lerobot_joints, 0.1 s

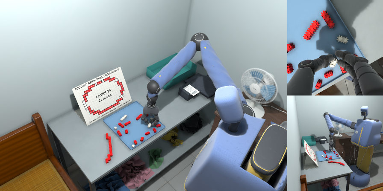R joints 114 34 -125 123 -62 5 -43, 628 -163 823, 0 0 -100, -79 -61 0, 8, tips 0 -17 176, 15 9 178, -15 18 179. Torso joints 595. Base. Camera -61 921 2320, 41 -59 -69, -80 -60 3
{"j1.pos": 114.4, "j2.pos": 34.2, "j3.pos": -125.3, "j4.pos": 123.2, "j5.pos": -62.1, "j6.pos": 5.3, "j7.pos": -43.4, "grip.pos": 5, "thumb_x.pos": 0.0, "thumb_y.pos": -16.6, "thumb_z.pos": 176.2, "index_x.pos": 15.2, "index_y.pos": 9.4, "index_z.pos": 177.5, "middle_x.pos": -15.2, "middle_y.pos": 18.1, "middle_z.pos": 178.6, "t1.pos": 595.0, "forward.pos": 0.0, "left.pos": 0.0, "turn_left.pos": 0.0}

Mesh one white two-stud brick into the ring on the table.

{"j1.pos": 115.2, "j2.pos": 34.4, "j3.pos": -124.8, "j4.pos": 123.3, "j5.pos": -62.8, "j6.pos": 6.4, "j7.pos": -43.4, "grip.pos": 0, "thumb_x.pos": 0.0, "thumb_y.pos": -14.6, "thumb_z.pos": 175.7, "index_x.pos": 15.2, "index_y.pos": 10.0, "index_z.pos": 177.4, "middle_x.pos": -15.2, "middle_y.pos": 14.0, "middle_z.pos": 177.3, "t1.pos": 595.0, "forward.pos": 0.0, "left.pos": 0.0, "turn_left.pos": 0.0}
